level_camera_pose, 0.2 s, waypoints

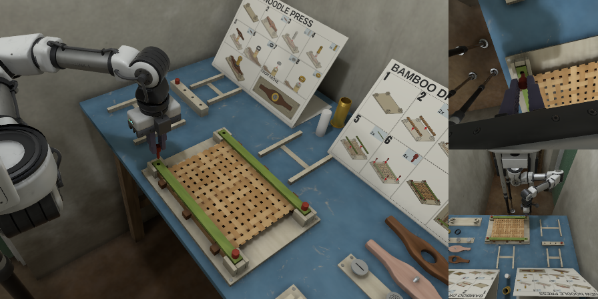R -121 632 629, 0 100 1, 79 0 61, 14. Base. Camera 739, 5 71 70, 100 -7 0
R470658407500600501579500561014 B500500500

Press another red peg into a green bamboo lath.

R470659406500600500579500561000
